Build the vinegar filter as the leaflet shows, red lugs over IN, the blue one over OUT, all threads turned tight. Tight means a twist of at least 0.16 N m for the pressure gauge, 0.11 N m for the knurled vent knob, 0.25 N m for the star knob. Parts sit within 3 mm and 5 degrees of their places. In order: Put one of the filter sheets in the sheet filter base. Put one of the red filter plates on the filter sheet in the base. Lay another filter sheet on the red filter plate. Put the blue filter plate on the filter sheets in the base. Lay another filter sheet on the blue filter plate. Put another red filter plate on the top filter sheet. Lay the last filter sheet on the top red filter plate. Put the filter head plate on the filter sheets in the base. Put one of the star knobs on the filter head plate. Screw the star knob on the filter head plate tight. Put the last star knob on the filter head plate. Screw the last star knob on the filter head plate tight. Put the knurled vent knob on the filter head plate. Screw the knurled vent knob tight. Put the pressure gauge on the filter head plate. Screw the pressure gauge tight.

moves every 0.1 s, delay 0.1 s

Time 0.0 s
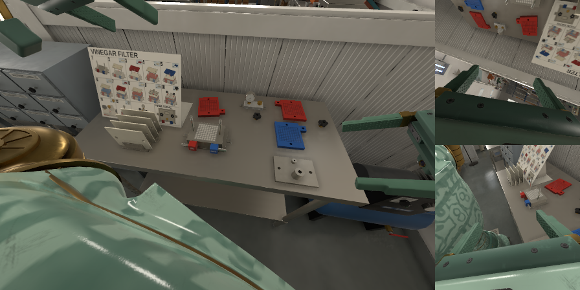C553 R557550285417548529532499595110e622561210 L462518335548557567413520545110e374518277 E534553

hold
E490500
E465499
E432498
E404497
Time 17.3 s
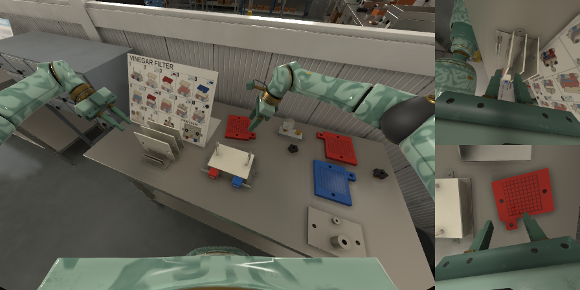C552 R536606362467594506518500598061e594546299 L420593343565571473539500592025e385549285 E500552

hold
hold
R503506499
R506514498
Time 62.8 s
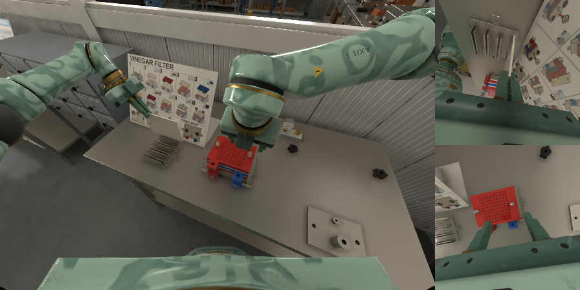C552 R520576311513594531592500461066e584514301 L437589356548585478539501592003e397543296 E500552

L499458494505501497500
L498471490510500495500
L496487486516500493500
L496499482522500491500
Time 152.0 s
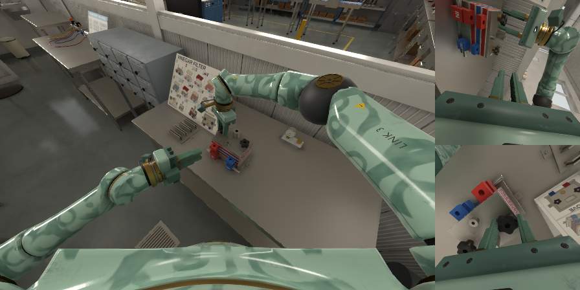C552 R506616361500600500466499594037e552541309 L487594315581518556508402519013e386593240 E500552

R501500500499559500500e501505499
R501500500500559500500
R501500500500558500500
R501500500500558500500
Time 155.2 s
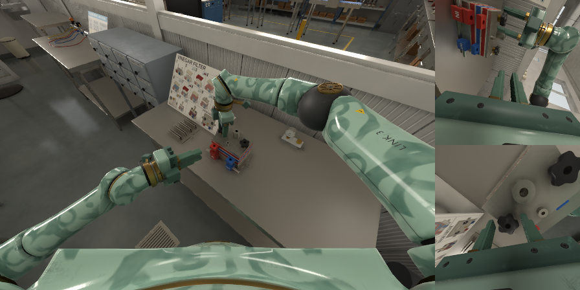C552 R507616361500600500537500407052e553545308 L487594315581518556508402519013e386593240 E500552

R500499499500441500500
R500499500500442500500
R500499500500442500500
R500499500500442500500
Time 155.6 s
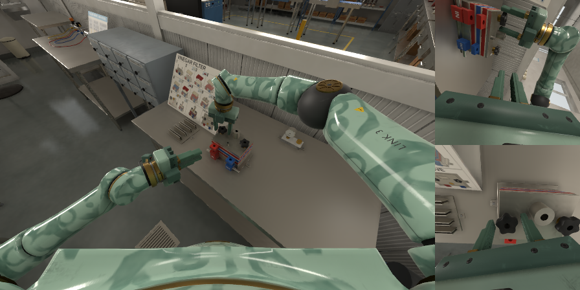C552 R507616361500600500595500468052e553543308 L487594315581518556508402519013e386593240 E500552

R501500499500441500500
R501500499500442500500
R500499500500442500500
R500499500500442500500
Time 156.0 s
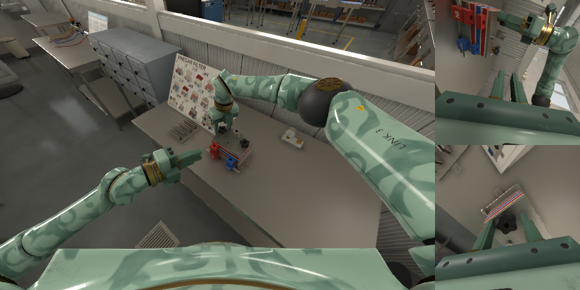C552 R507616361500600500585500552052e553542308 L487594315581518556508402519013e386593240 E500552

R500500500500441500500
R500500499500442501500
R500500499500443500500
R501499500500442500500
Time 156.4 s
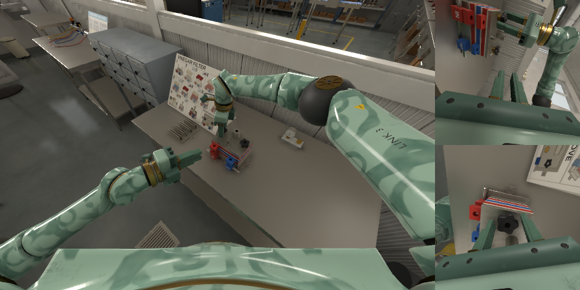C552 R507616361500600500515500599052e552541308 L487594315581518556508402519013e386593240 E500552

R500499500499442500500
R500500500500442500500
R500500499500441500500
R500499499500441500500
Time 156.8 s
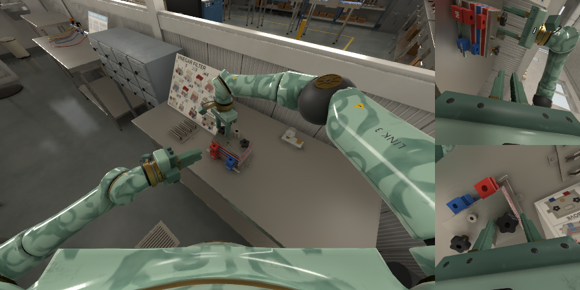C552 R507617361500600500434500576052e552541308 L487594315581518556508402519013e386593240 E500552

R500499500500442500500
R500499500500446500500
R500500500500466500500
R500500499500491500460
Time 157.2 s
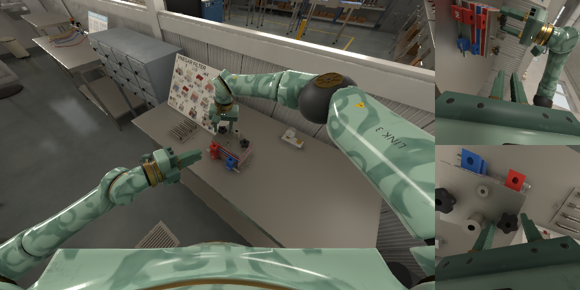C552 R507616361500600500400500505052e552540309 L487594315581518556508402519013e386593240 E500552

R500500499500522500460
R500499500500546500460
R501499500500557500490
R501499500500559500490
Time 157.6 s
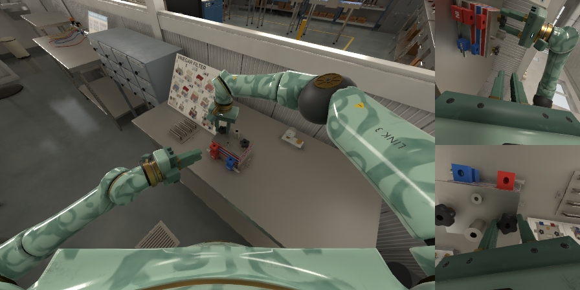C552 R506617361500600500410499544037e552540309 L487594315581518556508402519013e386593240 E500552

R501499500500558500490
R501499500500558500500
R501499500500559500500e502505500
R501499500500558500500
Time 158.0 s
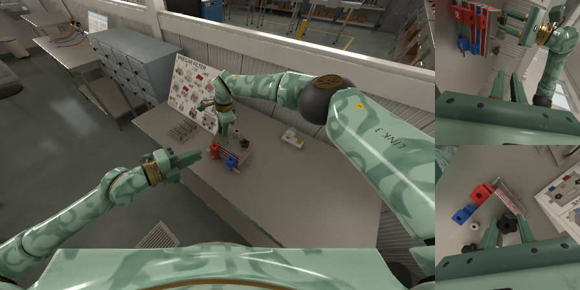C552 R506617361500600501476499597037e552541308 L487594315581518556508402519013e386593240 E500552

R501499500500558500500
R501499500500558500500
R501499500500559500500
R501499500500558500500
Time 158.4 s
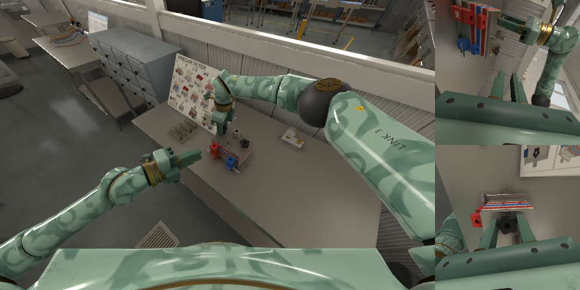C552 R507617361500600500559500581037e553542308 L487594315581518556508402519013e386593240 E500552

R501499500500558500500
R501499500500559500500
R501499500500559500500
R501499500500559500500
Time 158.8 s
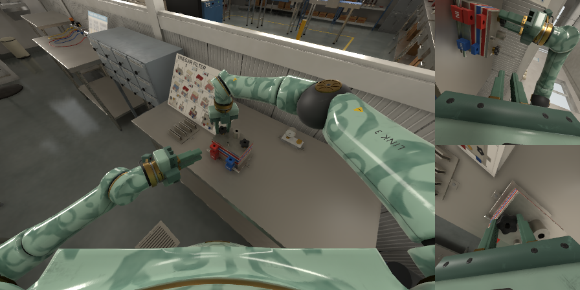C552 R507617361500600500600500508037e553543308 L487594315581518556508402519013e386593240 E500552

R501499500500559500500
R501499500500558500500
R501499500500559500500
R501499500500559500500
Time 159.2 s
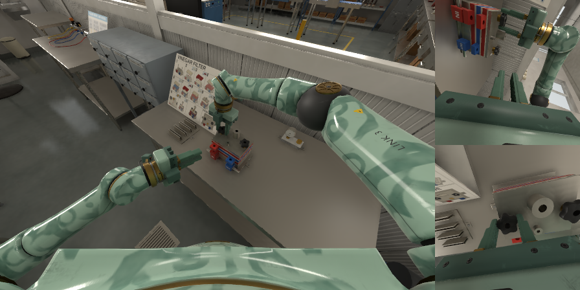C552 R507617361500600500570500429037e553544308 L487594315581518556508402519013e386593240 E500552

R501499500500559500500
R501499500500558500500
R501499500500558500500
R501499500500558500500
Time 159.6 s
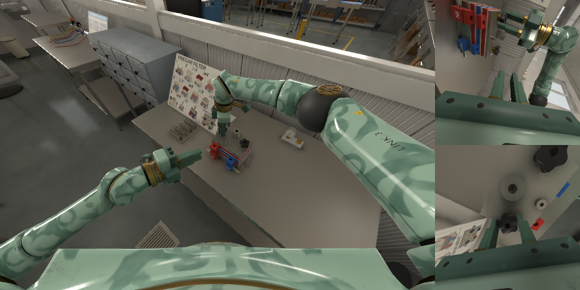C552 R507617361500600500490500400037e553546308 L487594315581518556508402519013e386593240 E500552

R501499500500558500500
R501498500500555500500
R501498500500534500500
R501498500500512500500
